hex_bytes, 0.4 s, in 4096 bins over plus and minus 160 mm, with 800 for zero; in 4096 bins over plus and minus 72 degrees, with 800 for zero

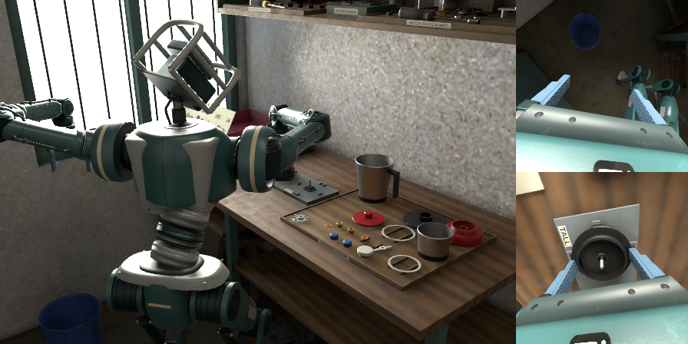R 67 722 1839, 0 100 0, 77 0 64, 94. L -644 619 1608, -1 100 -1, 100 0 -7, 110. Base. Camera 779, -1 38 93, 100 3 0

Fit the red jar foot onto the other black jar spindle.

63782B5F87FF7FF7F1320800800800800800800000800800800
